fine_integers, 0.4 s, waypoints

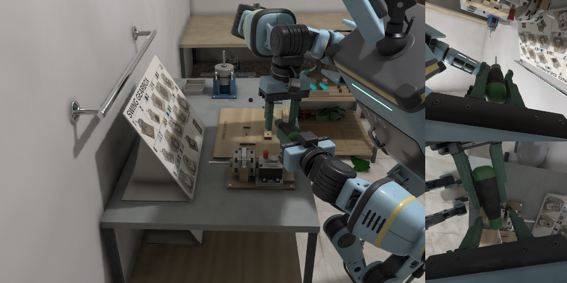R 429 -4 213, 7 2 -100, 100 1 7, 52. L 428 39 208, 0 -100 -1, 100 0 0, 31. Base. Camera 841 848 721, -23 -83 -51, -96 29 -3
42919,-434,21267,21808,22114,1017,5237,42773,3927,20805,12188,12171,-12072,3091,0,0,0

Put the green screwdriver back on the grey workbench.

42932,-434,21297,21777,22152,1012,14,42776,3922,20816,12181,12180,-12095,0,-1,4,-1
